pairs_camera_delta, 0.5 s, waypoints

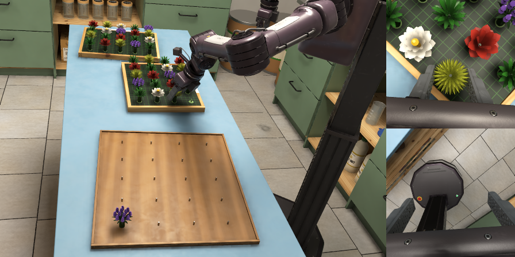R 273 -372 1592, -14 81 57, 42 -48 77, 110. L -64 -124 1427, -48 52 70, 61 -37 70, 46. Base. Camera 780, 14 -81 -57

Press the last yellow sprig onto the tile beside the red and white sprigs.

R: position x=-6 y=+0 z=+2 rotation rx=-0.1 ry=+0.2 rz=-0.3 | L: position x=-1 y=-1 z=-1 rotation rx=-0.7 ry=+1.0 rz=-1.4 grip=-13 | base forward=+0 left=+0 turn_left=-0.1
